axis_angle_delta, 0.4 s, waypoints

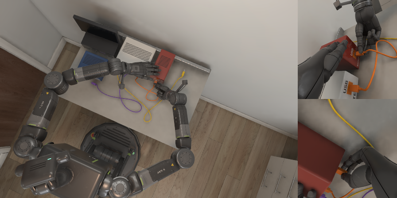R 570 -166 42, 19 94 -30, 3 -31 -95, 2, tips 16 38 124, 24 56 126, 6 53 125, -10 41 57, -22 41 51. L 584 -72 79, 9 -13 -99, -48 86 -16, 30, tips 55 -104 75, 27 -143 97, 4 -154 101, -18 -144 98, -40 -123 85. Base. Camera 295 -243 1363, 13 6 -99, 40 -92 0

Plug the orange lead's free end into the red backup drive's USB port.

right position: 0.5 0.0 0.3; rotation: 0.14 0.92 -0.37 3.1; gripper: 0.0; thumb: 0.9 5.3 -4.0; index: -0.9 -3.2 -1.8; middle: -0.3 -2.9 -2.0; ring: 0.0 0.2 -0.1; little: 0.0 0.0 0.0
left position: -0.5 0.6 -2.1; rotation: 0.81 0.59 -0.01 6.1; gripper: 1.5; thumb: 0.0 0.0 0.0; index: 0.1 0.5 0.5; middle: 0.0 2.9 2.3; ring: 0.0 0.2 0.3
base: 0.0 0.0 0.0
